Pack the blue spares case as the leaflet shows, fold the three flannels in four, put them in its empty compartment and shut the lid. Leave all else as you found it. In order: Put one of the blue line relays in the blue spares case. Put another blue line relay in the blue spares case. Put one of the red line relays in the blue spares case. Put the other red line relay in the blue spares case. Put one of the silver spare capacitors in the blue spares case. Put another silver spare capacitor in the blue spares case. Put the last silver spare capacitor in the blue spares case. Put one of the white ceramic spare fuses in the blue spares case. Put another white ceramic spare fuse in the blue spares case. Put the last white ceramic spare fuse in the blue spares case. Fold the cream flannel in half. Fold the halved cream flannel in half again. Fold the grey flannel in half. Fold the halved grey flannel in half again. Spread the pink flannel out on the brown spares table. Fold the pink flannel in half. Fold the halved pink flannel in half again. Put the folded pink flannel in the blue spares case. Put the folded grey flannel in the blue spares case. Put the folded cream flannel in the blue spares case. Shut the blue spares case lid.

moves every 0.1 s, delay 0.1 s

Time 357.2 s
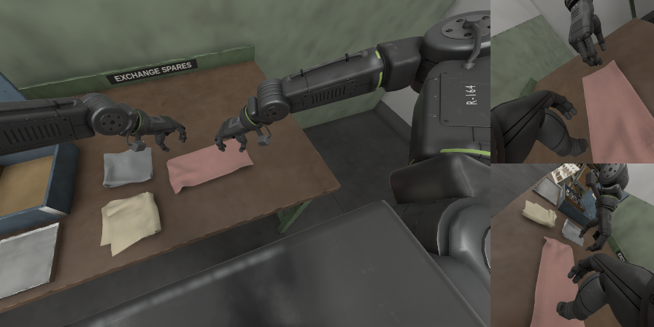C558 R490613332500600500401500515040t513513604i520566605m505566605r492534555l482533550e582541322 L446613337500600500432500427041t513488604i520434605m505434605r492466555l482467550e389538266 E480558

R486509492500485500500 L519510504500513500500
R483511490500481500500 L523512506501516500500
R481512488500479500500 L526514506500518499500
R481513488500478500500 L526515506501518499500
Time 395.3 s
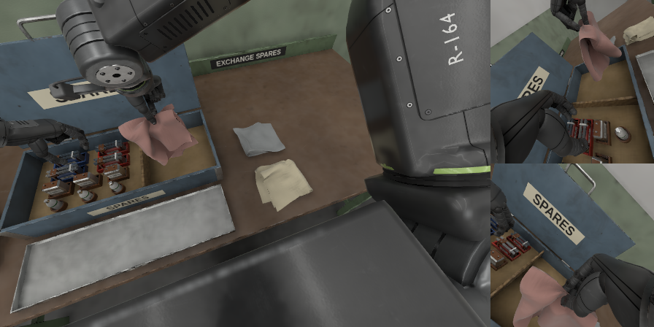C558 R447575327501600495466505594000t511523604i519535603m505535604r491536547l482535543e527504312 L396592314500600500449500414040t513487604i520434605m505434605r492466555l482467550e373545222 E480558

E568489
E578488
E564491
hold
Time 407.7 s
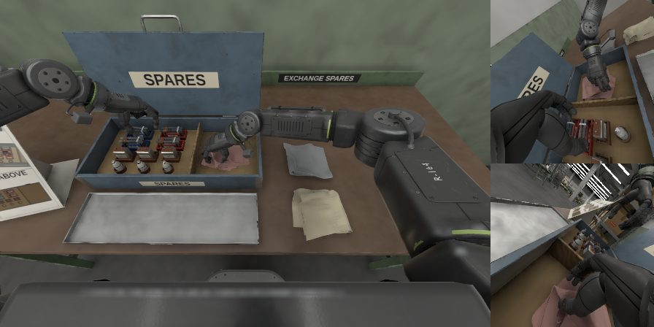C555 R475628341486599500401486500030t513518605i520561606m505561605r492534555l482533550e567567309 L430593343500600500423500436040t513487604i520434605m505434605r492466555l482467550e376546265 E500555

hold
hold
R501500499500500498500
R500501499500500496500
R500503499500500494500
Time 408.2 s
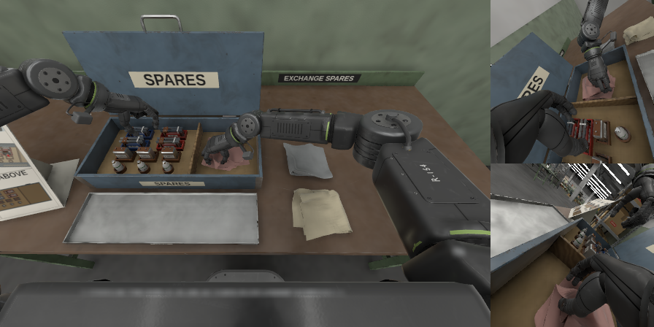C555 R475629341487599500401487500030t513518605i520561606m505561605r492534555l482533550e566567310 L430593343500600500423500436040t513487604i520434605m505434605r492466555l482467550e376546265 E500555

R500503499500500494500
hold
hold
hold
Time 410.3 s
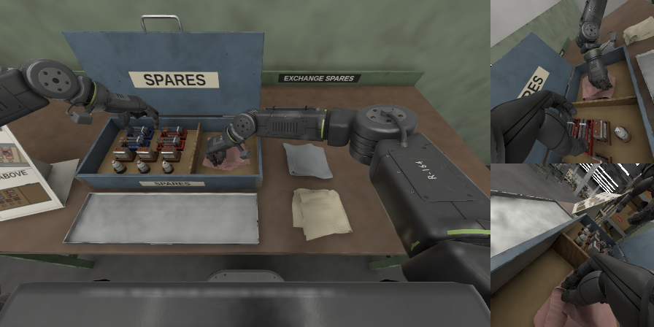C555 R475630341493600500400493500000t513529606i522541605m505543607r492534555l482533550e564566310 L430593343500600500423500436040t513487604i520434605m505434605r492466555l482467550e376546265 E500555

Rl501500498
Rr500500498l500500498
Rr500500498
Rr500500498l500500498
Rr500500498
Rr500500498l500501498
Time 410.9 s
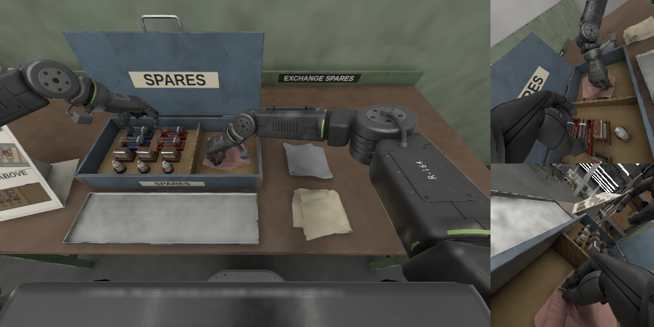C555 R475630341493600500400493500000t512531605i521540605m505543606r492534550l482533545e564566310 L430593343500600500423500436040t513487604i520434605m505434605r492466555l482467550e376546265 E500555

Rr500500498
Rr500501498l500501498
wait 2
R500498499r500501499l500501499
R498497499500500502500
R496495499500500503500
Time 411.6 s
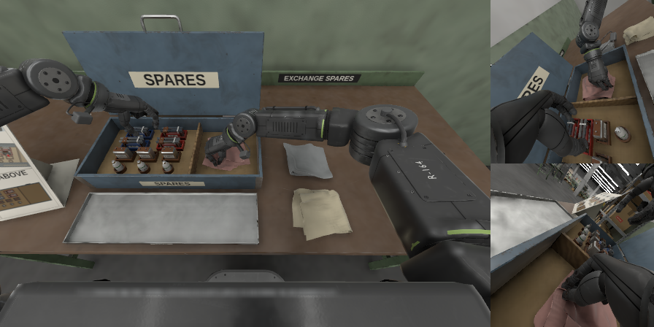C555 R475630341493600500400493500000t512532605i521541605m505543606r492535547l482535543e564566310 L430593343500600500423500436040t513487604i520434605m505434605r492466555l482467550e376546265 E500555

R495494499500500504500r499501499
R493494499500500505500
R492495499500500506500
R490497499500500507500
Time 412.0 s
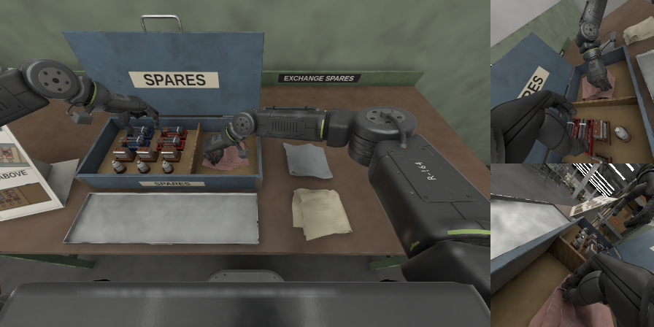C555 R473629341488599500401488500000t512531605i521541605m505543606r491536547l482535543e564567310 L430593343500600500423500436040t513487604i520434605m505434605r492466555l482467550e376546265 E500555

R490498499500500508500
R490500499500500508500e498510497
R490501499500501508500e497512497
R491501500501501507500e497511497
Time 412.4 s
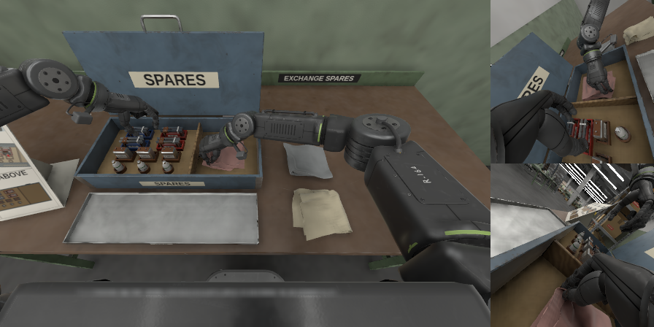C555 R469628341480598500402480500000t512531605i521540605m505543606r491536547l482535543e564570309 L430593343500600500423500436040t513487604i520434605m505434605r492466555l482467550e376546265 E500555

R492501499501500506500e496512497
R494500500501500505500
R495500499500500504500
hold
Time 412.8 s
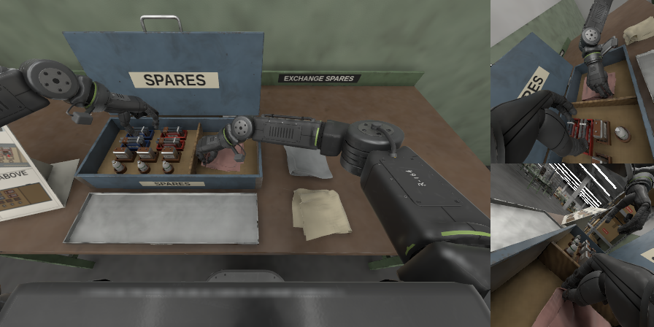C555 R466629341473596500404473500000t512531605i521540605m505543606r491536547l482535543e563574308 L430593343500600500423500436040t513487604i520434605m505434605r492466555l482467550e376546265 E500555

Rt506539477
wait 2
Rt505536480i493484491m498484489r500500501
R502498499t502519492i498497498m500496495r500500503l501498502
R502496499t501497498i500510500m500510498r500498506l501498504
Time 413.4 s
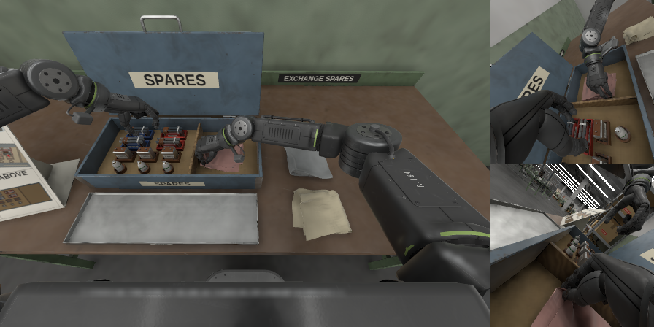C555 R465629341472596500404472501000t512531605i521541605m505543606r491536547l482535543e562575308 L430593343500600500423500436040t513487604i520434605m505434605r492466555l482467550e376546265 E500555

R502494499500500499500t500489499i500513500m500514499r500498507l501498506
R502493499t500486500i499516499m499514500
R502492499t499489501i499511500r500499503l500500503
R502492499500500499500t500496500i499505500m499508501
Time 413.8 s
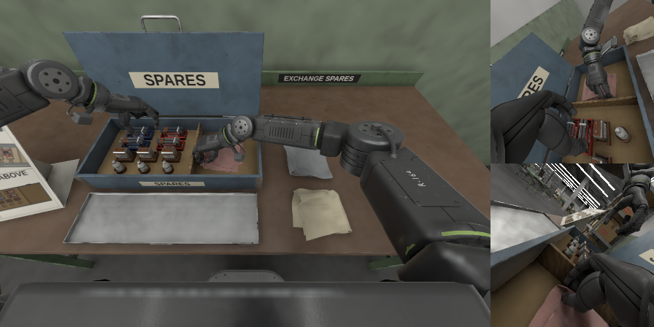C555 R466628341473596500404473501020t513522604i521556605m505554604r491534554l482533549e563573309 L430593343500600500423500436040t513487604i520434605m505434605r492466555l482467550e376546265 E500555

R501492499i499500500m500507501r500500501
R502492499500500498500t500501500i500499500m500506501
R502492499
R502492499m500504501
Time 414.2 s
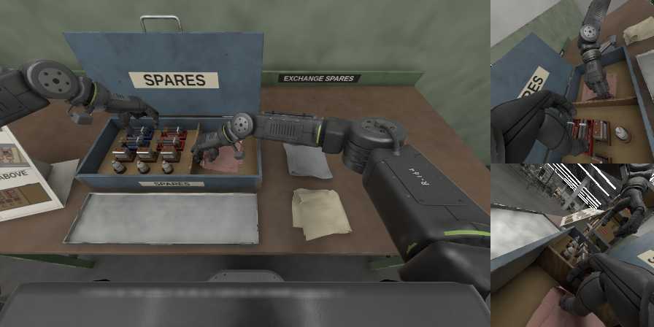C555 R466626341474597500403474501025t513520604i520558605m505558604r491534555l482533550e563572309 L430593343500600500423500436040t513487604i520434605m505434605r492466555l482467550e376546264 E500555

R502493499500500499500m500502501
R502495499m500498500
R502496499m500496500
hold
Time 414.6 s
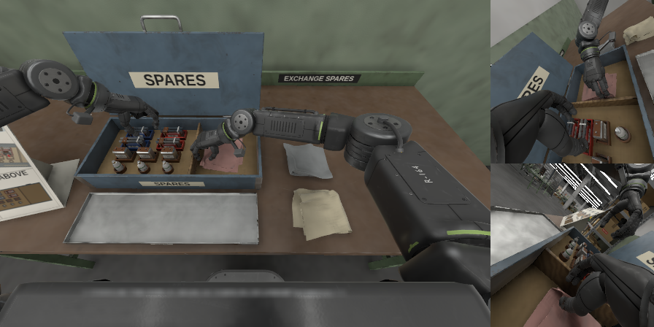C555 R467624341476597500403476501026t513521604i520558605m505561605r491534556l482533550e564570310 L430593343500600500423500436040t513487604i520434605m505434605r492466555l482467550e376546265 E500555

hold
hold
R503493499500500499500
R506486498500500497500
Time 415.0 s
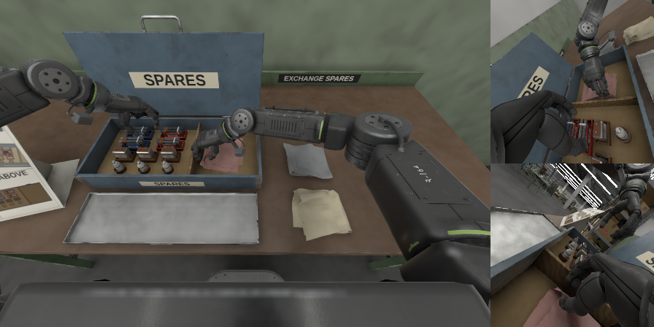C555 R467623341476597500403476501025t513521604i520558605m505558605r491534556l482533550e564570310 L430593343500600500423500436040t513487604i520434605m505434605r492466555l482467550e376546265 E500555

R511476498500500495500
R514469497500500493500e508469504
R519463498500500492500e511464503
R524461498500500492500e514465501
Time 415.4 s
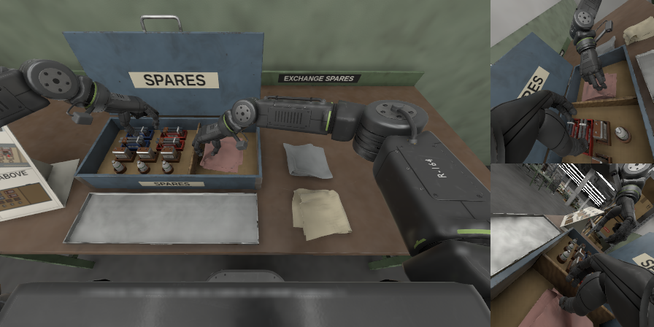C555 R470616341481598500402481501025t513521604i520558605m505558605r491534556l482533550e566564310 L430593343500600500423500436040t513487604i520434605m505434605r492466555l482467550e376546265 E500555

R533467497500500492500e523469497
R540475497500500493500e528477494
R546485496500500494500e532484491
R549490497500500496500
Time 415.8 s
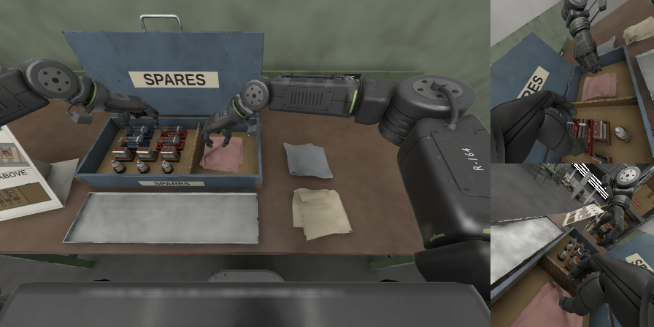C555 R483605340491600500400491501024t513521604i520558605m505558605r491534556l482533550e576551309 L430593343500600500423500436040t513487604i520434605m505434605r492466555l482467550e376546265 E500555

R550495497500499496500
R551497497
R551497497499500497500
R551498497499500497500e533498482
